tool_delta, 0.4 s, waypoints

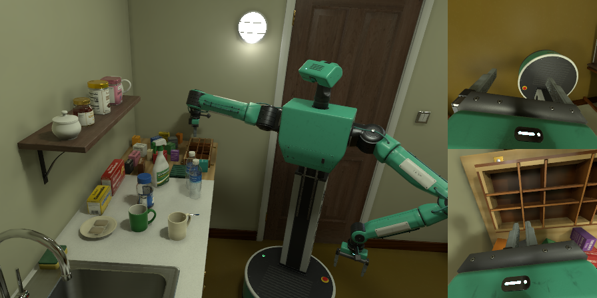R -154 793 2012, 0 100 0, 6 0 -100, 14. L 647 1065 1102, 0 100 0, -89 0 45, 110. Base. Camera 1804, 2 41 91, 100 -6 0

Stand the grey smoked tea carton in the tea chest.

R399482496500500478536 L500501500 B500500500
